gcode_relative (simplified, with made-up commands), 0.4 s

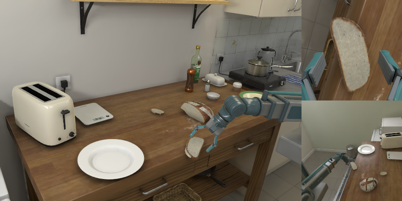R 317 578 50, 34 39 -85, 80 35 48, 84. Base. Camera -351 1373 684, 73 -55 -40, -58 -81 6

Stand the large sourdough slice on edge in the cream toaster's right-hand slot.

G91 G1 X-15.7 Y-3.5 Z-18.1 A8.2 B-24.5 C-8.5 S45.0
